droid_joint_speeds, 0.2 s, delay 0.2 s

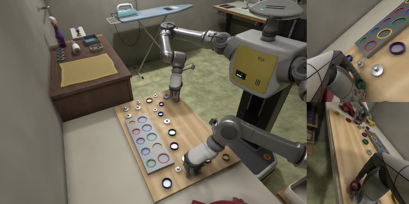R joints 56 85 -57 132 -105 49 -154, 450 -210 29, 0 0 -100, 76 65 0, 16, tips 15 28 134, 16 72 136, 7 47 80, -10 44 72. L joints 54 55 -50 113 49 -74 51, 683 194 30, 0 0 -100, -97 26 0, 15, tips 15 -28 134, 17 -71 136, 7 -47 81, -11 -44 71. Torso joints 544. Base. Camera 1003 483 713, -38 -68 -62, -84 53 -7

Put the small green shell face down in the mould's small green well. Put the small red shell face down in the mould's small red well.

[0.05, 0.02, 0.03, 0.00, 0.08, 0.04, -0.02, 1.00, -0.005, 0.017, -0.009, 0.002, -0.016, -0.013, 0.000, -0.001, -0.015, 0.000, 0.000, -0.011, 0.05, 0.02, 0.03, 0.02, 0.06, -0.05, 0.00, 1.00, 0.005, -0.043, -0.010, 0.009, 0.035, -0.010, 0.000, 0.000, -0.016, 0.000, 0.000, -0.015, 0.000, 0.000, 0.000, 0.00]
